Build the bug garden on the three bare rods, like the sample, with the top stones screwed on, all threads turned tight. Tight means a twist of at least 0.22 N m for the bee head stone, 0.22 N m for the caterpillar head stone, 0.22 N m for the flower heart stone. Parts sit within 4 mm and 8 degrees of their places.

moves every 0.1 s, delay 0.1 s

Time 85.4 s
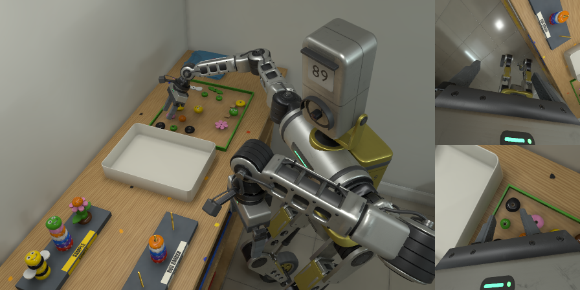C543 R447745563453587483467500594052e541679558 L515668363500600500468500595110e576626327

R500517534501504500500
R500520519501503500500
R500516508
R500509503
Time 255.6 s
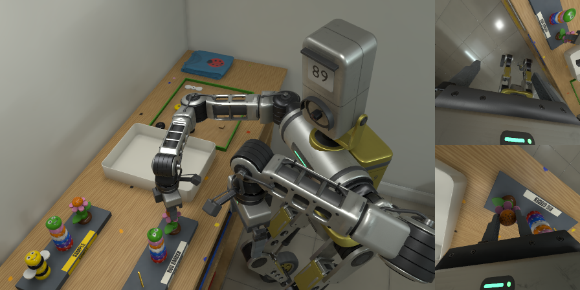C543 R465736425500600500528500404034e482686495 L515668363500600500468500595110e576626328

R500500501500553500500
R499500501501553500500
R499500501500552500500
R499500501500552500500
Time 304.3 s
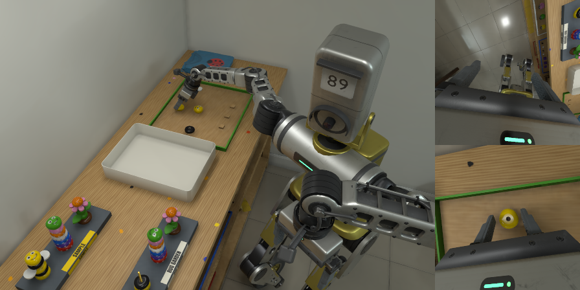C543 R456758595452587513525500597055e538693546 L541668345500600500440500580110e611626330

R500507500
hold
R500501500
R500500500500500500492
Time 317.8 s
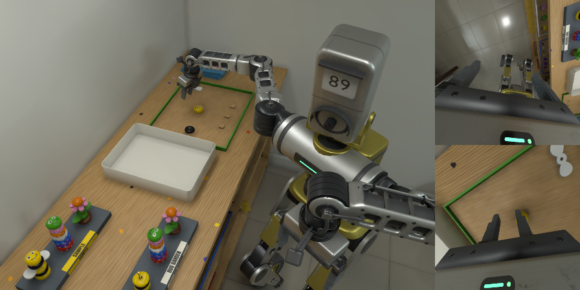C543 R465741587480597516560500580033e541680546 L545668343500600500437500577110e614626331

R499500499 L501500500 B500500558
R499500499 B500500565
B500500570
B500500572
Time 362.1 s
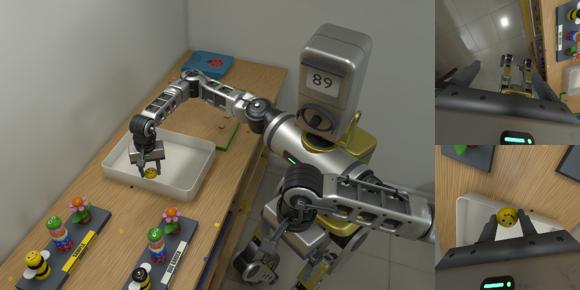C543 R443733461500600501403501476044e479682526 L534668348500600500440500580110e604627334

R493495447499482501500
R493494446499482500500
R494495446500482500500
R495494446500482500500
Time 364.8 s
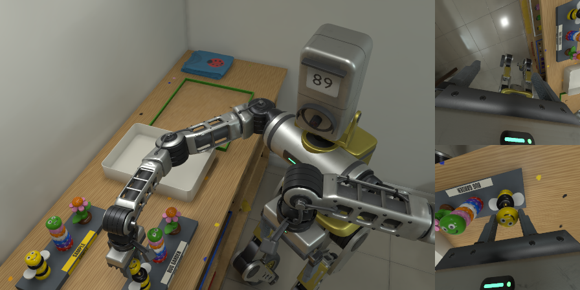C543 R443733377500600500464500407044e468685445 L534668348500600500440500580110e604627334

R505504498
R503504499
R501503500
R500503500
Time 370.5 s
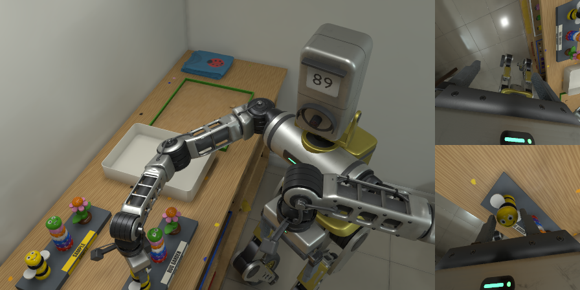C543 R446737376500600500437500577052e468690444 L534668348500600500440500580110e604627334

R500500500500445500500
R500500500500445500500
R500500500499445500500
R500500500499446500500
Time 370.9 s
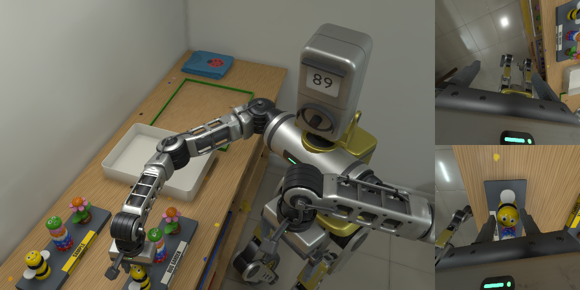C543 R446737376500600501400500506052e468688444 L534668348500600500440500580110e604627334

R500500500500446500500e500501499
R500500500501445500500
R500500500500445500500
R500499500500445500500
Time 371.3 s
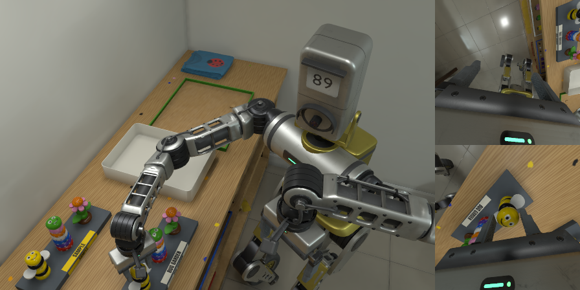C543 R446737376500600500428500431052e468688445 L534668348500600500440500580110e604627334

R500500500500446500500
R500500500500446500500
R500500500500445500500
R500500500500445500500
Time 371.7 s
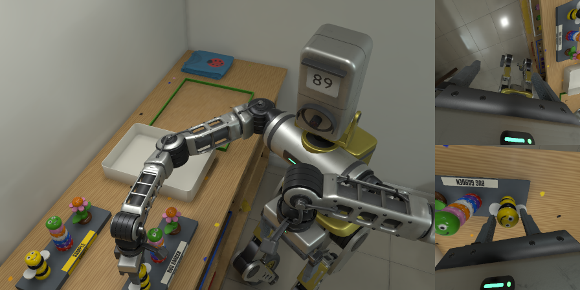C543 R446737376500600500502500400052e468687445 L534668348500600500440500580110e604627334

R500500500500447500500
R500500500500452500500
R500500500500461500500
R500500500500478500500
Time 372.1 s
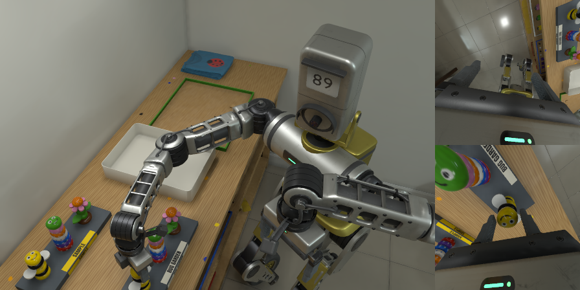C543 R446737376500600500572500431052e467686445 L534668348500600500440500580110e604627334

R500500500500492500500
hold
R500500500500500500492
hold
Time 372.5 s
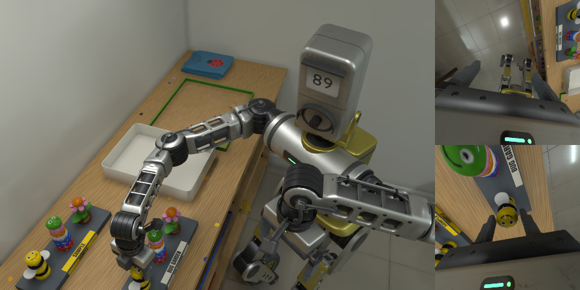C543 R446737376500600500585500447052e467685445 L534668348500600500440500580110e604627334

hold
R500500500500501500492
hold
hold
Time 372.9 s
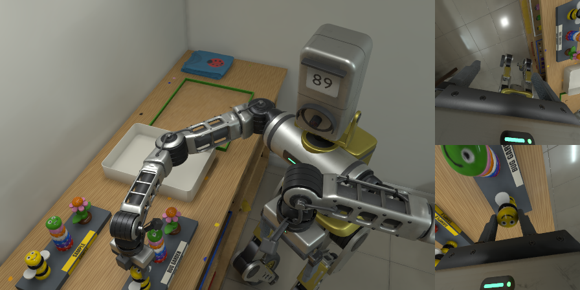C543 R446737376500600500585500447043e467685445 L534668349500600500440500580110e604627334

R501500499500502500500
R501500499500515500492
R501500499500530500500
R501500500500542500500
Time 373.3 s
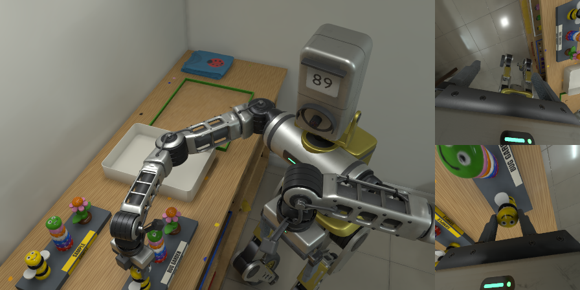C543 R446737376500600500579500439043e467685445 L534668349500600500440500580110e604627334

R501500500500549500500
R500500500500552500500
R500500500500552500500
R500500500500552500500
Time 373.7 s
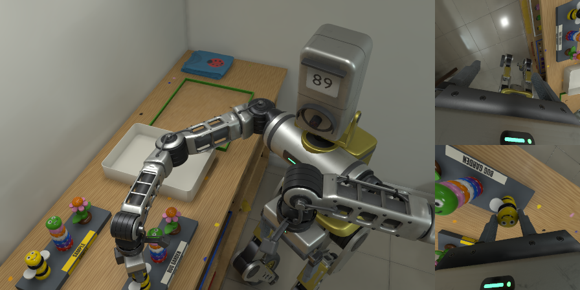C543 R446737376500600500521500402043e467686445 L534668348500600500440500580110e604627334

R500500500500552500500
R500500500500552500500e501505498
R500500500500552500500
R500500501500552500500
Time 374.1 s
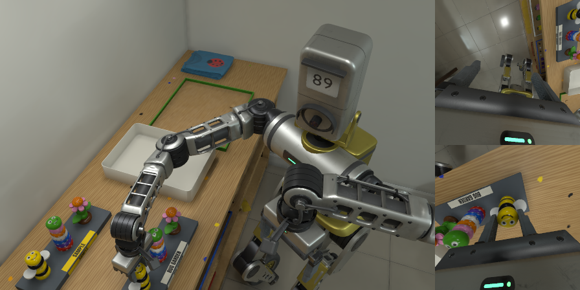C543 R446737376500600500446500416043e468687445 L534668348500600500440500580110e604627334

R500500501500553500500
R500500501500553500500
R500500501500552500500
R501500501500552500500
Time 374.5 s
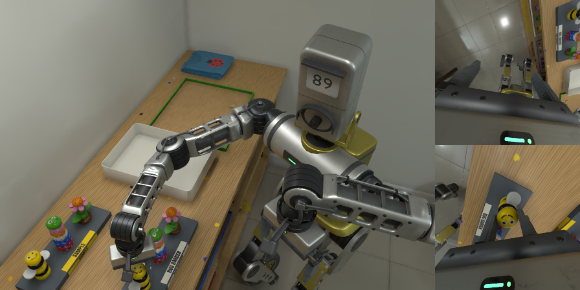C543 R446737376500600500402500480043e468688444 L534668348500600500440500580110e604627334

R501500501500552500500
R501500501500552500500
R501500501500552500500
R501500501500552499500
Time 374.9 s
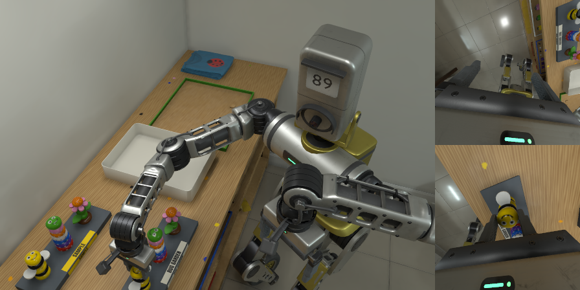C543 R446737376500600500416500555043e468689444 L534668348500600500440500580110e604627334

R502500501500552499500e502508499
R502500501500552499500
R502500501500552499500
R502500501500552499500
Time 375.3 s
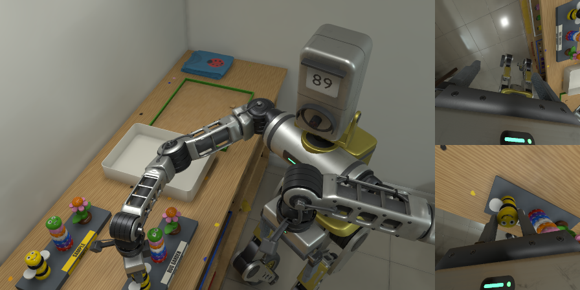C543 R446737376500600500480500598043e469691444 L534668348500600500440500580110e604627334

R502500501500552499500
R502500501500552500500
R502500500500552500500
R502500500499552500500
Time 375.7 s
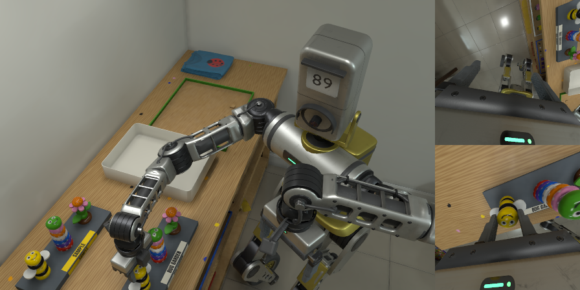C543 R445737376500600500555500583043e469693443 L534668348500600500440500580110e604627334

R502499500499551500500
R502499500500546500500
R502499500500537500500
R502499500500521500500
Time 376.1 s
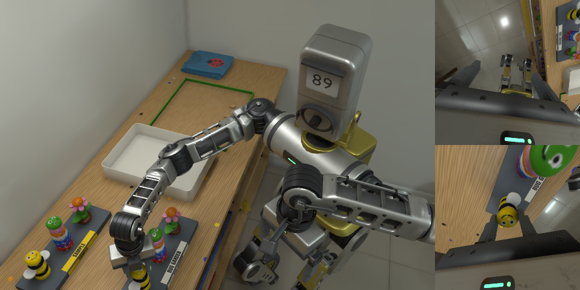C543 R446737376500600500597500523043e470694443 L534668348500600500440500580110e604627334

R502499500499507500500
hold
hold
R501499499500499500510
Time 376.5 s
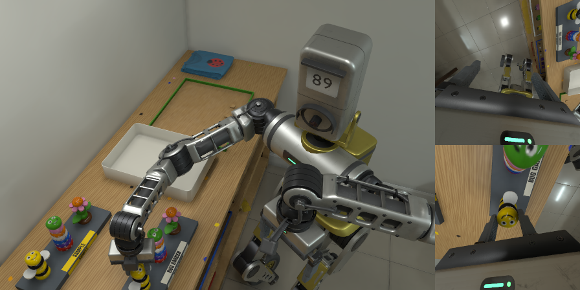C543 R446737376500600500600500504043e470695443 L534668348500600500440500580110e604627334

hold
R501500500
hold
R500500500500499500500
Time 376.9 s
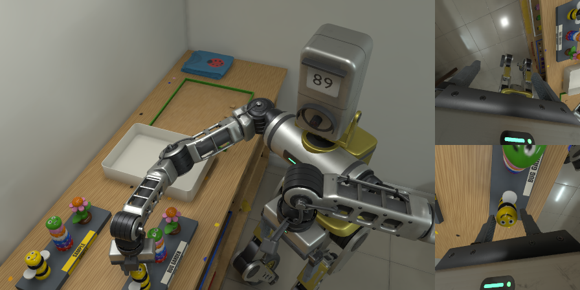C543 R446737376500600500600500504053e470695443 L534668348500600500440500580110e604627334

R500500500500492500500
R500501500500484500500
R500501500500474500500
R500500500500465500500
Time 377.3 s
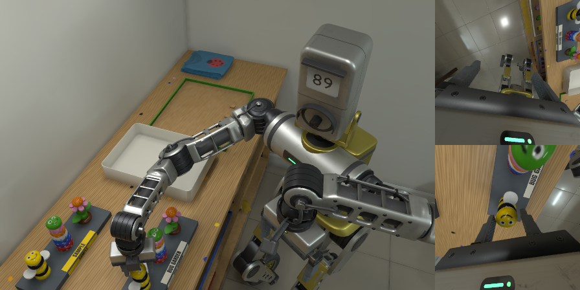C543 R446737376500600500599500517053e470695443 L534668348500600500440500580110e604627334

R499500500500456500500
R499499500500449500500
R500499500500446500500
R501500500500445500500
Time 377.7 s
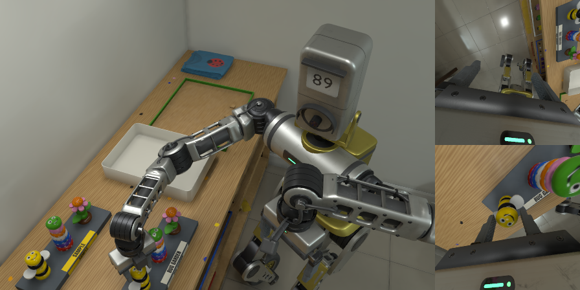C543 R446737376500600500569500572053e469693444 L534668348500600500440500580110e604627334

R500500500500445500500
R500500500500445500500
R500500500500445500500
R500500500500445500500
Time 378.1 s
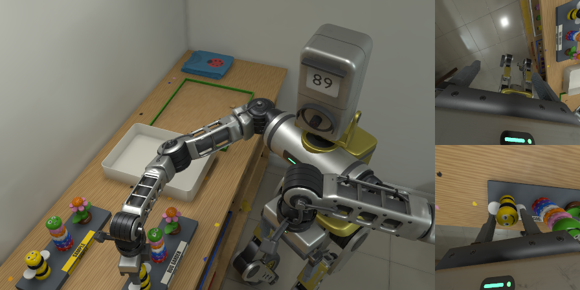C543 R446737376500600500493500600053e469691444 L534668348500600500440500580110e604627334

R500500500500446500500
R500500500499446500500
R500500500499445500500
R500500500500445500500
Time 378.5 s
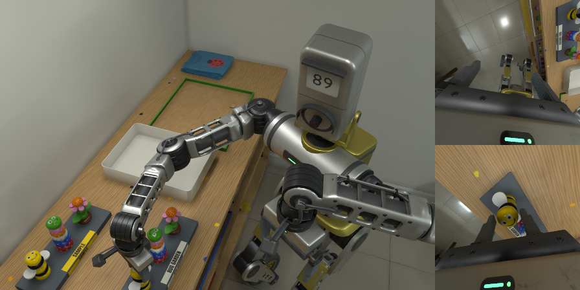C543 R446737376500600500422500563053e468689444 L534668348500600500440500580110e604627334

R500500500500446500500
R500500500500446500500
R500500500500445500500
R500500500500445500500
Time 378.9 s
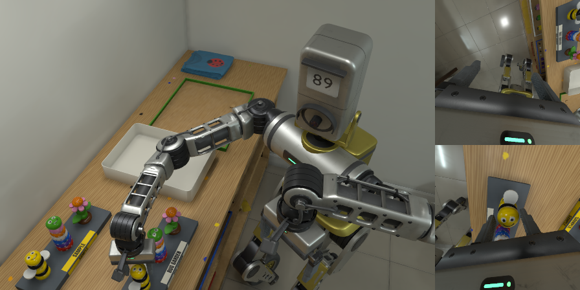C543 R446737376500600500401500485053e468688445 L534668348500600500440500580110e604627334

R500500500500445500500e500500499
R500500500500445500500
R500500500500446500500
R499500500500446500500
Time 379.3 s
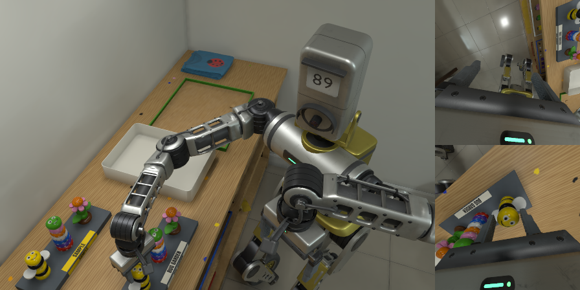C543 R446737376500600500444500417053e468687445 L534668349500600500440500580110e604627334

R500500500500445500500
R500500500500445500500
R500500500500445500500
R500500500500447500500
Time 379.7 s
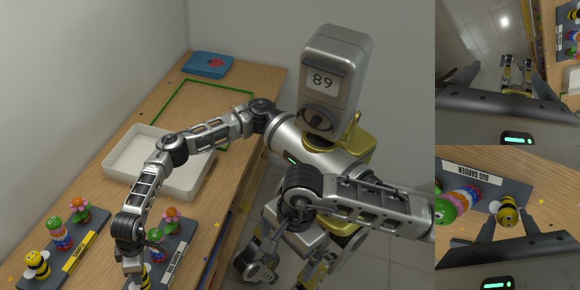C543 R446737376500600500523500403053e468686445 L534668348500600500440500580110e604627334

R500499500500452500500
R500500500500461500500
R500500500500477500500
hold
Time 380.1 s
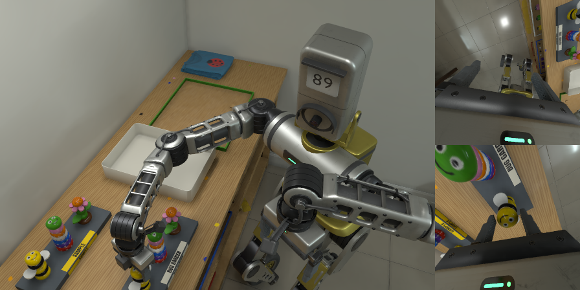C543 R446737376500600500581500442053e467685445 L534668348500600500440500580110e604627334

R500500500
R500500500500500500492
hold
hold
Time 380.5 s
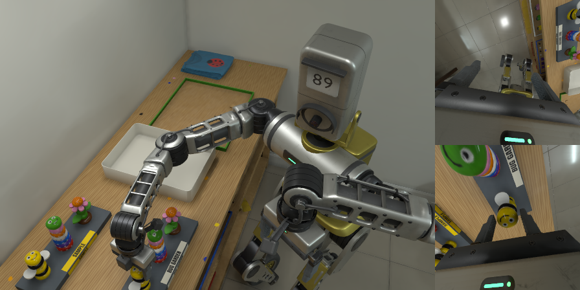C543 R446737376500600500585500448051e467685445 L534668348500600500440500580110e604627334

R500500500500501500492
hold
hold
R501500500500502500500
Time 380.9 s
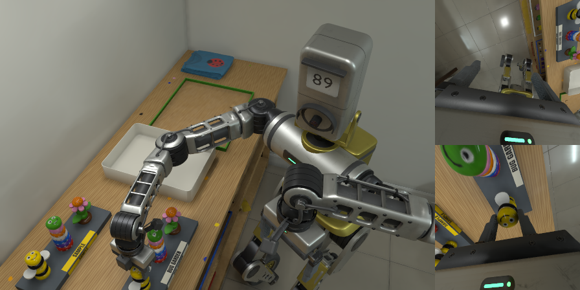C543 R446737376500600500585500447042e467685445 L534668348500600500440500580110e604627334

R501500500500515500492
R501500500500530500500
R500500500500542500500
R500500500500549500500
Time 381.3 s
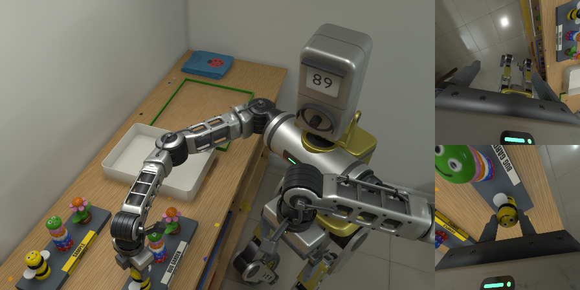C543 R446737376500600500571500429042e467685445 L534668348500600500440500580110e604627334

R500500500500552500500
R500500500500552500500
R500500500500552500500e501505499
R500500500500552500500
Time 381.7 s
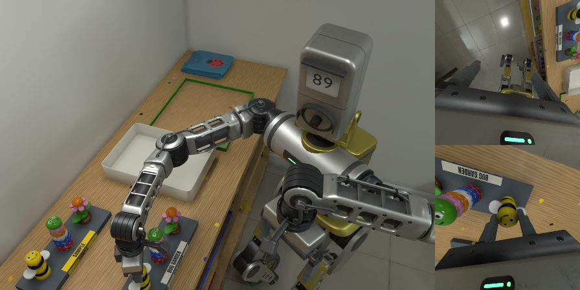C543 R446737376500600500502500400042e468686445 L534668348500600500440500580110e604627334

R500500501500552500500
R500500501500553500500
R500500501500553500500
R500500501500552500500
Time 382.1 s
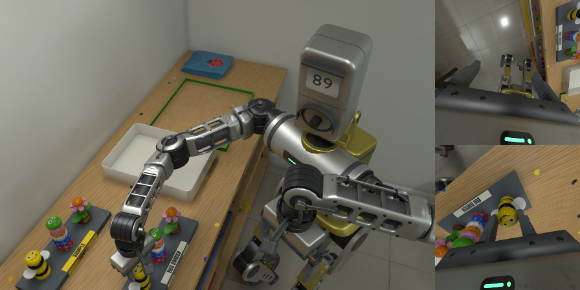C543 R446737376500600500431500428042e468687444 L534668348500600500440500580110e604627334

R501500501500552500500
R501500501500552500500
R501500501500552500500
R501500501500552500500
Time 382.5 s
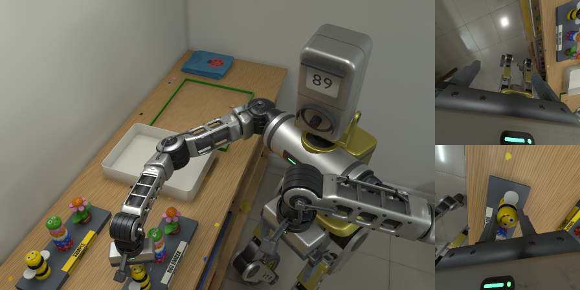C543 R446737376500600500400500498042e468688444 L534668348500600500440500580110e604627334

R501500501500552500500
R501500501500553500500e501506500
R502500501500553500500
R502500501500552500500
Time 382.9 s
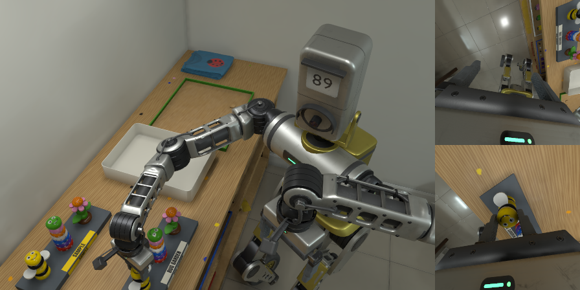C543 R446737376500600500429500570042e468690444 L534668348500600500440500580110e604627334

R502500501500552499500
R502500501500552499500
R502500501500552499500
R502500500500552499500
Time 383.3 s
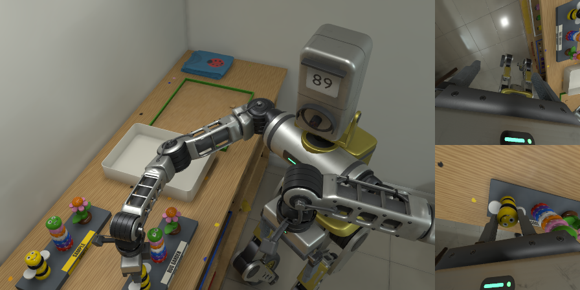C543 R446737376499600500500500600042e469691444 L534668348500600500440500580110e604627334

R502500500500552499500
R502500500500552499500
R502500500500552500500
R502500500500551500500
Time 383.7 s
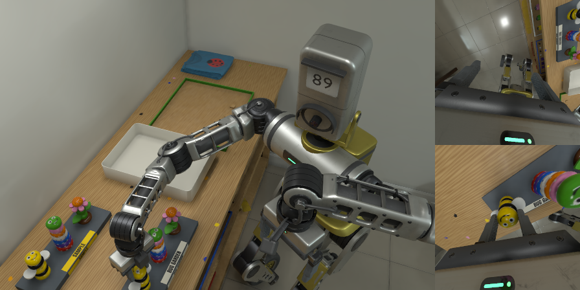C543 R446737376500600500571500571042e469693444 L534668348500600500440500580110e604627334

R502500500500545500500e503508498
R501500500499537500500
R501500500499522500500
hold
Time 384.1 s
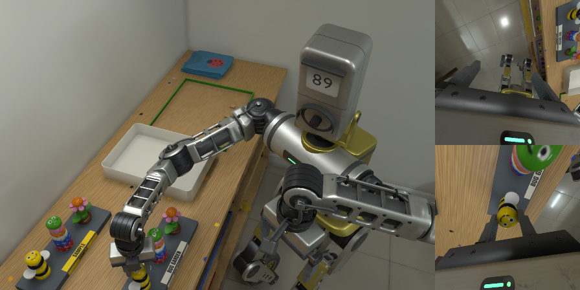C543 R446737376500600500599500511042e470695443 L534668348500600500440500580110e604627334

hold
hold
R501500500500499500510
hold
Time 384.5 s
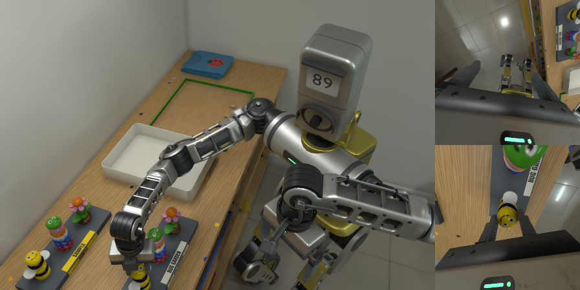C543 R446737376500600500600500504042e470695443 L534668348500600500440500580110e604627334

hold
R500500500500500500500
R500500500500496500500
R500500500500488500500
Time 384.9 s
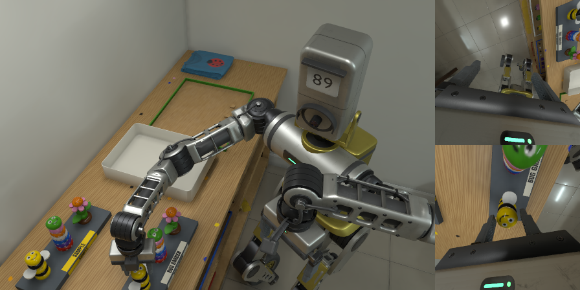C543 R446737376500600500600500505052e470695443 L534668348500600500440500580110e604627334

R500500500500479500500
R500500500500470500500
R499500500500460500500
R499500500500452500500
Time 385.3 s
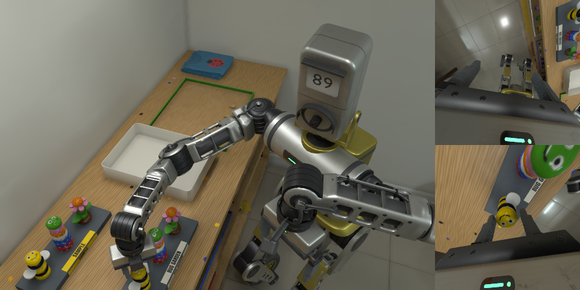C543 R446737376500600500591500541052e470695443 L534668348500600500440500580110e604627334

R500500500500447500500
R500500500500445500500
R500500499500445500500
R500500500500446500500
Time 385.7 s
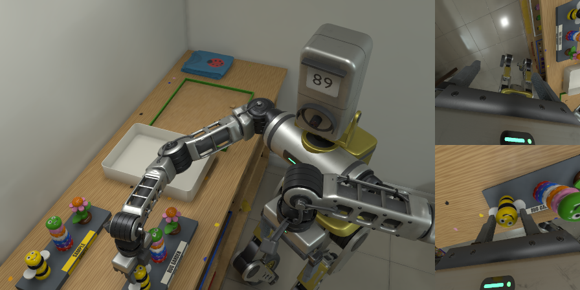C543 R446738376500600500534500594052e469692444 L534668348500600500440500580110e604627334

R501500500500445500500
R500500500500445500500
R500500500500445500500
R500500500500446500500
